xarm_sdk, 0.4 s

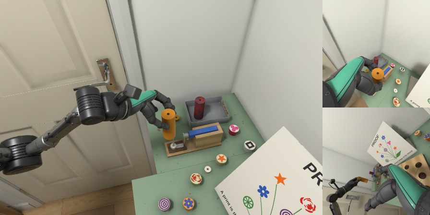R 440 -46 241, -13 99 10, 95 15 -26, 96, tips 15 -12 123, 21 106 124, 4 106 125, -13 107 122, -28 104 102. L 526 332 235, 56 -28 -78, -45 -89 0, 31, tips 15 -24 124, 24 -70 125, 6 -71 125, -10 -43 56, -22 -42 51. Base. Camera 473 -11 691, 7 65 -76, 98 -19 -7
right.set_servo_cartesian([440.1, -45.7, 241.1, -69.6, -73.8, -12.4])
right.set_gripper_position(850)
right.move_thumb(14.9, -12.0, 123.1)
right.move_index(21.1, 105.6, 124.2)
right.move_middle(3.9, 106.3, 125.3)
right.move_ring(-12.6, 106.7, 121.6)
right.move_little(-28.1, 104.4, 102.2)
left.set_servo_cartesian([525.6, 331.8, 234.8, -179.9, -38.3, -26.6])
left.set_gripper_position(276)
left.move_thumb(14.8, -24.5, 123.8)
left.move_index(23.9, -69.9, 125.1)
left.move_middle(6.5, -71.4, 124.6)
left.move_ring(-10.1, -43.3, 55.7)
left.move_little(-21.9, -41.6, 51.2)
base.move(0.0, 0.0, 0.0)

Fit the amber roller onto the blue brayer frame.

right.set_servo_cartesian([440.0, -45.8, 241.4, -69.7, -73.8, -12.3])
left.set_servo_cartesian([541.5, 367.6, 238.4, -179.4, -38.0, -24.4])
left.set_gripper_position(145)
left.move_thumb(16.0, -36.0, 121.6)
left.move_index(22.4, -63.9, 123.9)
left.move_middle(6.3, -64.9, 122.8)
left.move_ring(-10.3, -43.6, 55.4)
left.move_little(-21.1, -40.7, 52.0)
base.move(-0.1, -0.2, 0.0)
